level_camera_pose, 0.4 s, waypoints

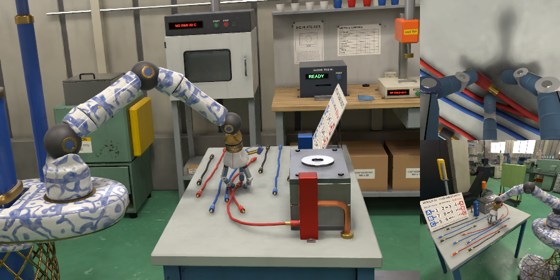R 64 666 1886, 9 95 29, -30 31 -90, 36, tips 0 -27 145, 22 13 144, -22 13 145. Base. Camera 1525, -2 26 97, 100 6 0
R516666721509595529470531410036t500500500i500500500m500500500 B500500500

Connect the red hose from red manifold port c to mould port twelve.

R515666722505599516469517407048t500495501i505503502m494504502 B500499500
